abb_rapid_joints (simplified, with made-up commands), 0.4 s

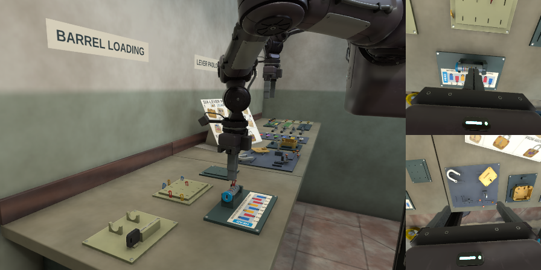R joints -18 132 24 117 -70 34 139, 418 -316 286, 0 0 -100, 0 -100 0, 110. L joints 96 52 -112 118 -73 -5 154, 399 206 84, 0 0 -100, -2 -100 0, 1. Torso joints 789. Base. Camera 185 856 325, 42 -89 -19, -90 -43 3
T_ROB_R: MoveAbsJ [-18.4,131.6,24.2,117.2,-69.7,34.1,139.2], v10, fine, tool0;
T_ROB_R: g_MoveTo 110.0;
T_ROB_L: MoveAbsJ [96.2,51.6,-112.1,117.5,-72.8,-4.7,153.6], v10, fine, tool0;
T_ROB_L: g_MoveTo 1.1;
Set_torso [789.5];
Set_base [0.0,0.0,0.0];

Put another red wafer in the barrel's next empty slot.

T_ROB_R: MoveAbsJ [-18.4,131.5,24.1,117.3,-69.7,34.1,139.2], v10, fine, tool0;
T_ROB_L: MoveAbsJ [95.8,51.5,-112.2,117.5,-72.6,-5.1,153.6], v10, fine, tool0;
T_ROB_L: g_MoveTo 0.2;
